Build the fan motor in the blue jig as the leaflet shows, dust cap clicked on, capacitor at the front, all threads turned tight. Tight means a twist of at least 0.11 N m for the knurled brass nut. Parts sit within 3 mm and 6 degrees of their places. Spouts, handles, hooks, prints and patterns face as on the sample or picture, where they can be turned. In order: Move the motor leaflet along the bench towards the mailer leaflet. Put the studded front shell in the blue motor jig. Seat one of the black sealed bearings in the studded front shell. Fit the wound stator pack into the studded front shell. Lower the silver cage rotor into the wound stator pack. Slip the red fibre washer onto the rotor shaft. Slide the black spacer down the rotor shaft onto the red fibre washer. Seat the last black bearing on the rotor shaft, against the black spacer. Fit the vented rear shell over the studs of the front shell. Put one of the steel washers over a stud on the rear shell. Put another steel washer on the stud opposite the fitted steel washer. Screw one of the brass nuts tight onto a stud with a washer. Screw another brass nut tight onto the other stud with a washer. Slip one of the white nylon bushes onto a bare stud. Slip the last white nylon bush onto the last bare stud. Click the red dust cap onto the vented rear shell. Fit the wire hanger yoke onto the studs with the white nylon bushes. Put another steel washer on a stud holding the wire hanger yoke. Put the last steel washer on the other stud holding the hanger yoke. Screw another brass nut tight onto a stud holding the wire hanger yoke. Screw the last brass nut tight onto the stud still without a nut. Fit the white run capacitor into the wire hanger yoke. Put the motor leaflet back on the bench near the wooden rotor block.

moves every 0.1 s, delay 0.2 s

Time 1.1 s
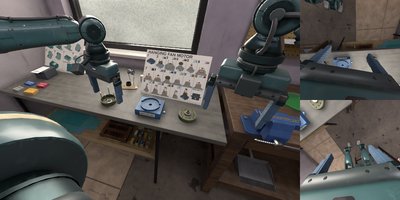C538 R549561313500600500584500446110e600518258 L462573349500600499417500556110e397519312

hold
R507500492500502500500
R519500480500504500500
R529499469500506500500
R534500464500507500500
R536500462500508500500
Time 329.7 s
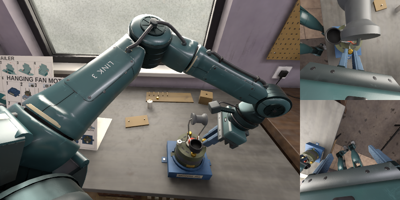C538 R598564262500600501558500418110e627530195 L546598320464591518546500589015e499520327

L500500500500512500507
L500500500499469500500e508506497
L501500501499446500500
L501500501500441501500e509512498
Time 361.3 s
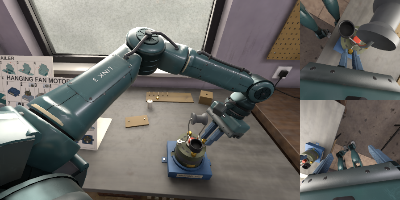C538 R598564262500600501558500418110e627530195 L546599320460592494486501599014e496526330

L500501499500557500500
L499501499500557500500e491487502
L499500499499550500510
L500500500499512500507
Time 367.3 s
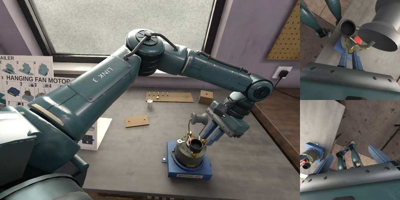C538 R598564262500600501558500418110e627530195 L547599320461592490477501597015e496527331

L500500500500543500500
L500500500500539500500
L500500500500525500500
hold
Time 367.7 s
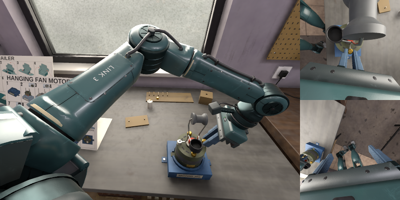C538 R598564262500600501558500418110e627530195 L547599320462592514535500594015e498525329

hold
L500500501500510500500e499495499
L500500500500518500500
L500500500500514500500
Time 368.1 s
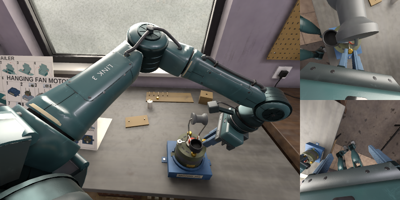C538 R598564262500600501558500418110e627530195 L547599320465592519549501587015e498524329

hold
hold
hold
L499500501500524500500
L499500500500545500500e488489504
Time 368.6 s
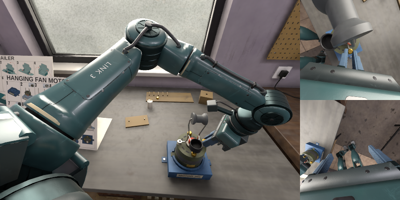C538 R598564262500600501558500418110e627530195 L546599320469592524563501578014e497522329

L500500500501537500500
L500500500500515501500
hold
hold
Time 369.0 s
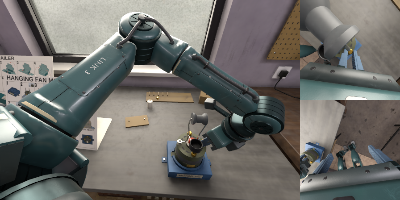C538 R598564262500600501558500418110e627530195 L546599320482592535589500546015e494519330

L501500500500500500510
L501500500500500500507
hold
hold
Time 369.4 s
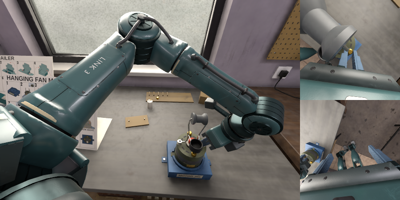C538 R598564262500600501558500418110e627530195 L546599320482592536590501544019e494519330

L499498500
L499491500
L500482500
L500473500
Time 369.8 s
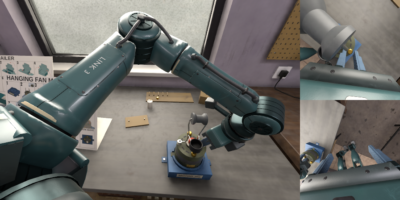C538 R598564262500600501558500418110e627530195 L546598320482592535590501544022e493519330

L500466500
L500463500
L500463500
L500462500e493480494
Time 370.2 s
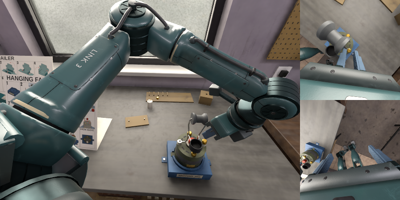C538 R598564262500600501558500418110e627530195 L546586320482592535590501544022e491514329

L500462500e493480493
L498461504499497500500e491483495
L496462510498494499500e488487498
L493474520496489497500e484494504
